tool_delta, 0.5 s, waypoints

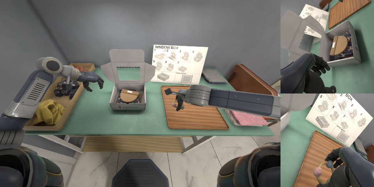R 224 467 330, 0 100 -1, 27 0 96, 63, tips 16 7 125, 22 82 125, 4 87 126, -12 79 122, -28 81 109. L -272 420 410, -9 98 16, -87 0 -49, 43, tips 15 -18 125, 21 -76 126, 4 -76 126, -12 -76 122, -27 -78 110. Base. Head 0 49. Camera 586, 0 75 66, 100 0 0

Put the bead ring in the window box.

R606533485499500461485t500511499i498495499m501493499r500501500 L500500499500500500499t500500500r500500500l500500500 B500500500
